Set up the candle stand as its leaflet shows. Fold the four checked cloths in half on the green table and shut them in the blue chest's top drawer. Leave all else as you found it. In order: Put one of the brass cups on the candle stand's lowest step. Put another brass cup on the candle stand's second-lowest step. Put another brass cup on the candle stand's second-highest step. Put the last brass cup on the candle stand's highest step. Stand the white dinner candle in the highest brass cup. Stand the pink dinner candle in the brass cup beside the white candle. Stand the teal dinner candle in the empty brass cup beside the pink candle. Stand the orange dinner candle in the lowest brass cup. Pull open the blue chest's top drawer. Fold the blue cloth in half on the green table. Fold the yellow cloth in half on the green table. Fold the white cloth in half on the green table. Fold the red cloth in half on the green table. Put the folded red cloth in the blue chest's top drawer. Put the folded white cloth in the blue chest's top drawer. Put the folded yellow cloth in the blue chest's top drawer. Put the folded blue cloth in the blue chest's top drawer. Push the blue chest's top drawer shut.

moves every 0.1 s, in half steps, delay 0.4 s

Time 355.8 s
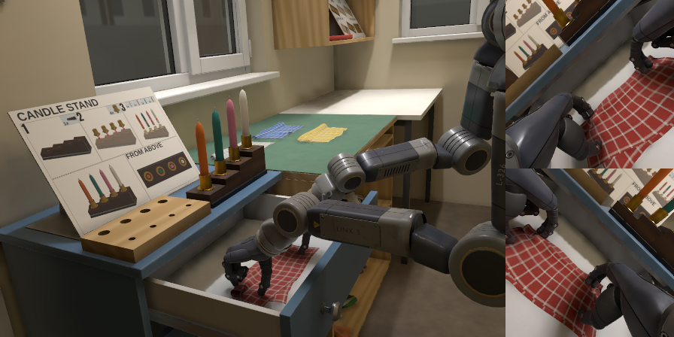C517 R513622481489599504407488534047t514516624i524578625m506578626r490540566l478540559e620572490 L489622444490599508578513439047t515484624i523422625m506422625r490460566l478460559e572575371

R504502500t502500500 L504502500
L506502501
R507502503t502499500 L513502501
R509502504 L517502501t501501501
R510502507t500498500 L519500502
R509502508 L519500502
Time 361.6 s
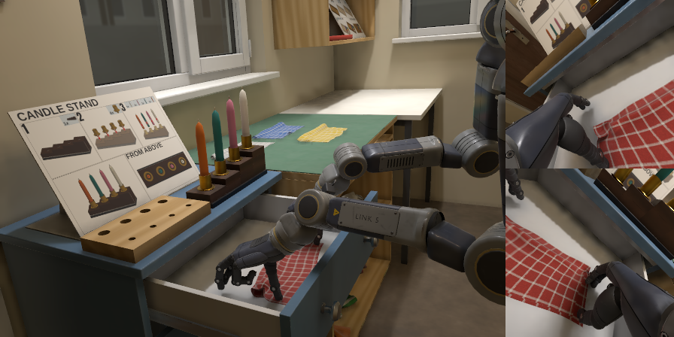C517 R524623493499600500408499539048t515515624i524578625m506578626r490540566l478540559e627573488 L490621438484599505595517473096t515512623i524394624m506394625r490460566l478460559e578575372

L514500497
L516500498
L516500498t501501499
L514500497
L514500497t500502499
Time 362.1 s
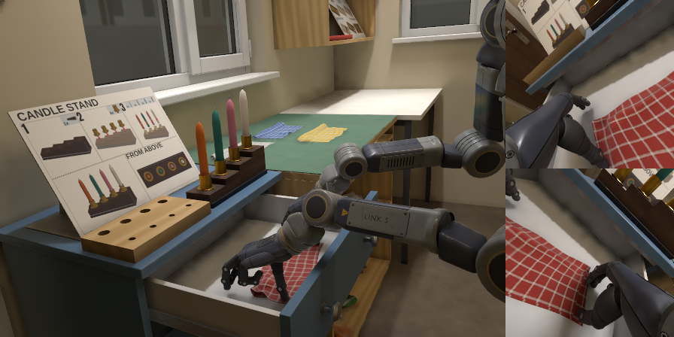C517 R524623493499600500408499539048t515516624i524578625m506578626r490540566l478540559e627573488 L493621438484599505595517473096t515512623i524394624m506394625r490460566l478460559e582576372

L514500497t500503498
L510500498
L507500499
Lt500499502
hold
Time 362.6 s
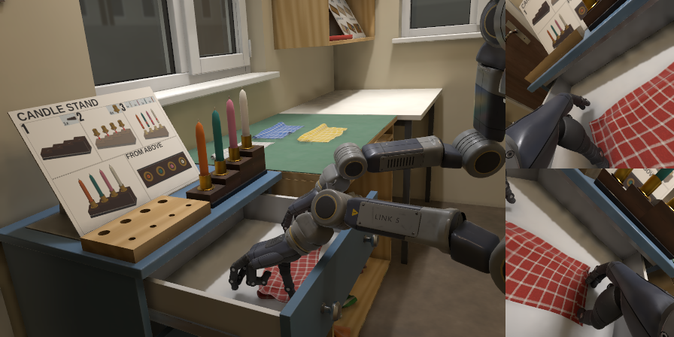C517 R524623493499600500408499539048t515516624i524578625m506578626r490540566l478540559e627573488 L497621437484599505595517473096t515513622i524394624m506394625r490460566l478460559e586576371

L501498498t500497502
Lt500496501
Rt501502501
Lt500497501
hold
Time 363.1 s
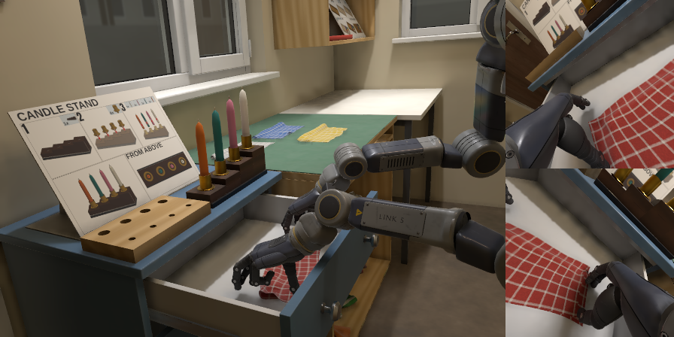C517 R524623493499600500408499539048t515516624i524578625m506578626r490540566l478540559e627573488 L498621437484599505595517473096t515515622i524394624m506394625r490460566l478460559e587576371

L501500503
L504500506
L508502508
Rt502502499 L508502508
L506500507t501500500
L505500504
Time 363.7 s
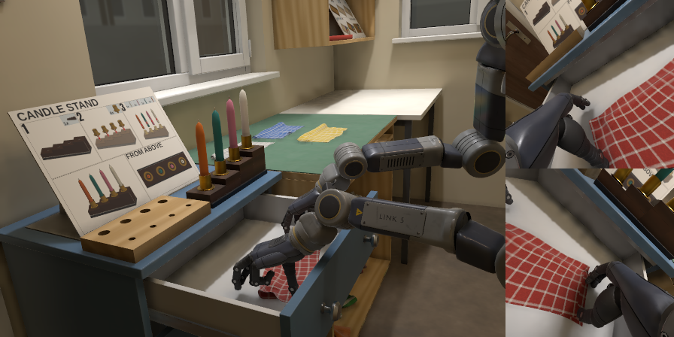C517 R524623493499600500408499539047t515516625i524578625m506578626r490540566l478540559e627573488 L498621437484599505595517473096t515512623i524394624m506394625r490460566l478460559e587576371

Rt501501500 Lt501500499
hold
Lt501500499
L500500500
R501502498 L500498500t501503499
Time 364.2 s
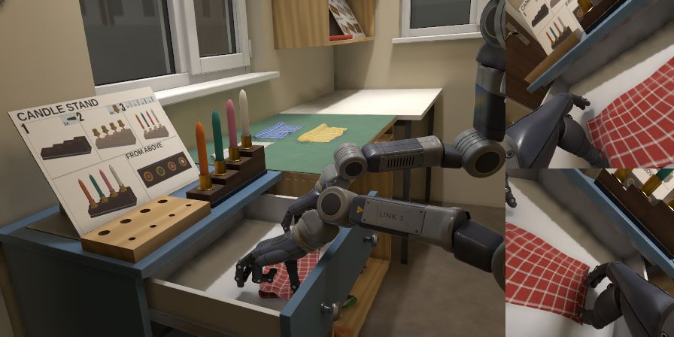C517 R524623493499600500408499539047t515516624i524578625m506578626r490540566l478540559e627573488 L500621439484599505595517473096t514511623i524394624m506394625r490460566l478460559e587576371

R501496498t501500500 L500492500t500504498
R501488498 L499482502t500503500
R502474501t500499500 L497474501t499500501
R502468501t499499500e497498512 L497468501t500498502
R501472498e496496514 L498472499t500498501
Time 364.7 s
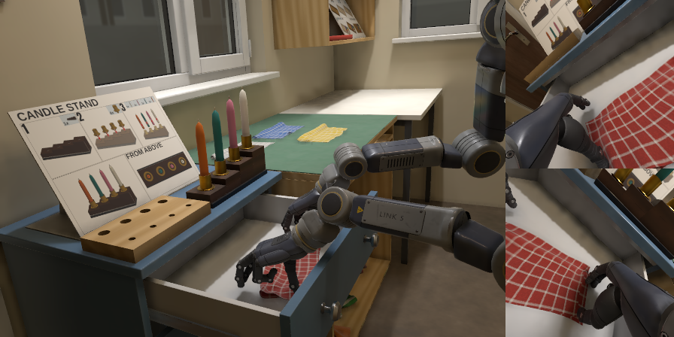C517 R524623493500600500408499539047t516517624i524578625m506578626r490540566l478540559e627573488 L500621439484599505595517473096t516513622i524394624m506394625r490460566l478460559e587576371

R501482498 L500482500
R500490500 L500490500
R502496501
hold
hold
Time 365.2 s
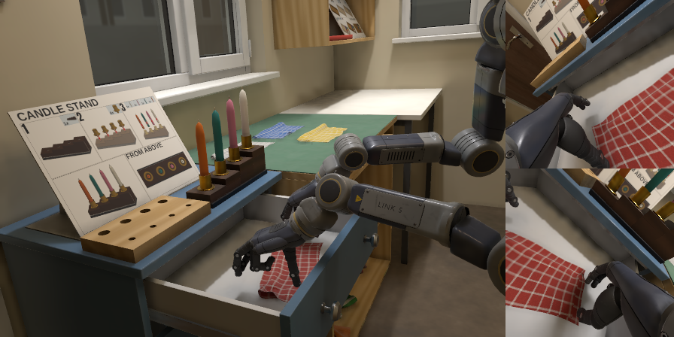C517 R524617492499600500408499539047t515516624i524578625m506578626r490540566l478540559e627573489 L499614440483599505595517473096t515513623i524394624m506394625r490460566l478460559e585576371

R502492496 L503492499500502500500t500492501i500508501m500505500
R503482493 L503482497498506499500t500485501i500515501m500512500
R505464489499498502500 L505468493497510497500t500486501i500514500m500512500
R506448485501498503500 L508454491498514495500i500512500m500512500
R508436482502498501500 L511440490497516492500i500513500m500512500
R510428478502496501500 L512434488498518490500t500497498i500506500m500512500
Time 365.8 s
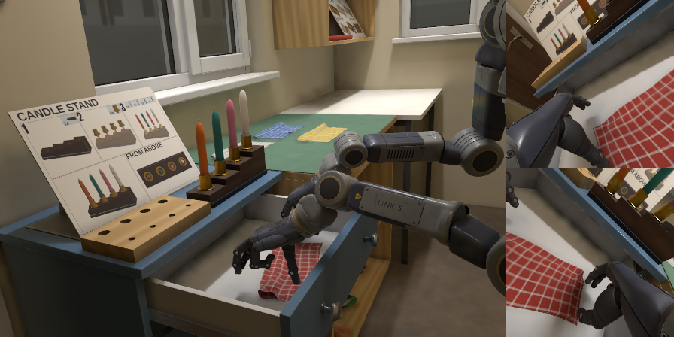C517 R524615492499600500408499539047t515516624i524578625m506578626r490540566l478540559e627573489 L499613440484599505595517472096t515511623i523397625m506395625r490460566l478460559e585576371

R510426476501496503500 L512432488497520492500t500490500i500505500m500510500
R514428473e484492521 L515432487497520492500t500489500i500503500m500505500
R519430471499498502500e484492521 L520432485498518495500t500495500m500503500
R526432470501498503500 L523434482499514497500t500497500
R530434467501498503500 L526436481500512500500t500496500i500503500m500503500r500500499
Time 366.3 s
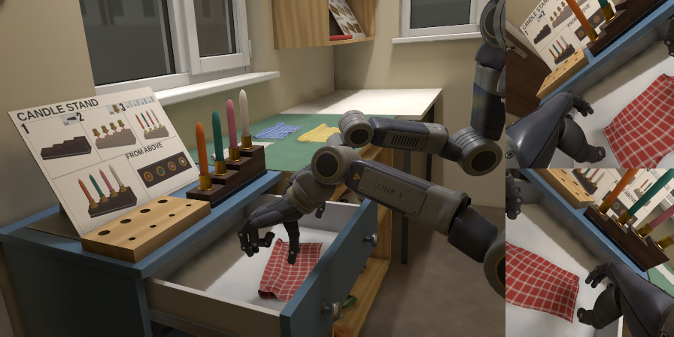C517 R525601488497600501407497537047t515516624i524578625m506578626r490540566l478540559e626573490 L501600437490599504591511460063t515495624i523419625m506416625r490460566l478460559e583576372

R532438468501498503500 L526438481500512500500t500498500i500501500m500501500e475498493
R529444469 L524444484500512500500t500496500i500502500m500502500e470496493
R525452474502498501500 L520452485498510499500t500501500i500499500m500499500
R517466481 L516466489499508497500r500500501
R511480490 L510480493
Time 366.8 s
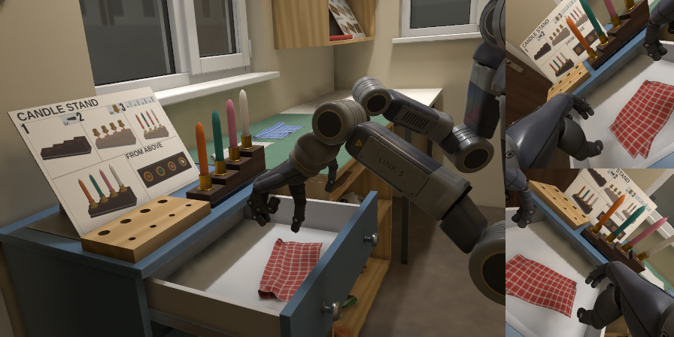C517 R530583481495600502407495536047t515516624i524578625m506578626r490540566l478540559e622571493 L506583434494600504584507447049t515486624i523422625m506422625r490460566l478460559e579575372

R507490494 L503490497500502500500
hold
hold
L503500499
hold
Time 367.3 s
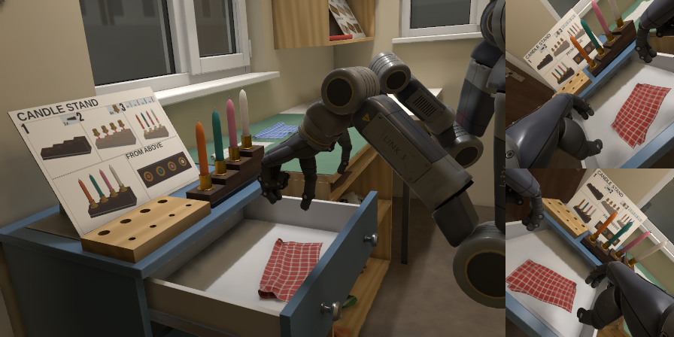C517 R536570474493600503406493534047t515516624i524578625m506578626r490540566l478540559e617570495 L512570430494600504579507439047t515484624i523423625m506422625r490460566l478460559e573575371

B501496500
B504489500
B506481500
B509473500
B511466500
B513460500
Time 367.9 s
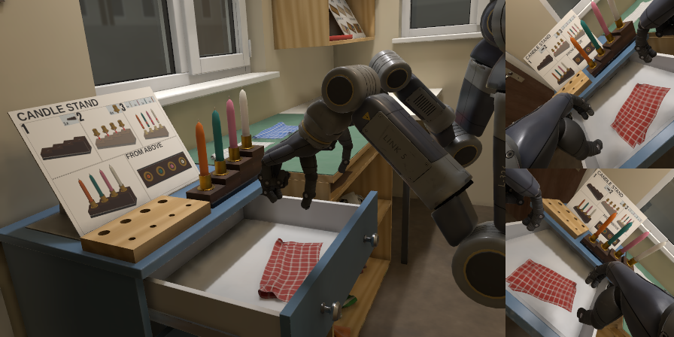C517 R537570474494600503406493534047t515516624i524578625m506578626r490540566l478540559e617570496 L512570430494600504578507438047t515484624i523422625m506422625r490460566l478460559e573575371

B515454501
B517448501
B519444500
B520440500
B520437500
